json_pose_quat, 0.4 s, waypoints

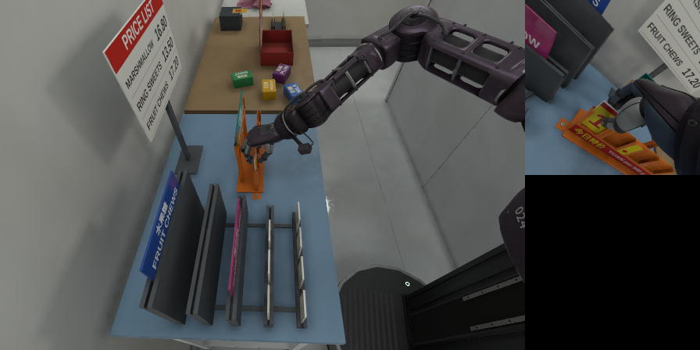R 592 -201 967, 20 3 -98, 97 15 20, 14, tips 13 26 105, 20 52 106, 6 52 105, -8 33 53, -19 34 47. Base. Camera 480 228 1482, 13 -59 -80, -98 -19 -2
{"arm": {"position": [0.592, -0.201, 0.967], "rotation": [0.065, 0.649, 0.754, 0.077], "gripper": 0.014, "thumb": [0.013, 0.026, 0.105], "index": [0.020, 0.052, 0.106], "middle": [0.006, 0.052, 0.105], "ring": [-0.008, 0.033, 0.053], "little": [-0.019, 0.034, 0.047]}, "base": [0.000, 0.000, 0.000]}

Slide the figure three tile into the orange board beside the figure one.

{"arm": {"position": [0.588, -0.198, 0.985], "rotation": [0.065, 0.649, 0.755, 0.076], "gripper": 0.015, "thumb": [0.013, 0.025, 0.105], "index": [0.020, 0.054, 0.106], "middle": [0.006, 0.054, 0.105], "ring": [-0.008, 0.034, 0.055], "little": [-0.018, 0.033, 0.050]}}
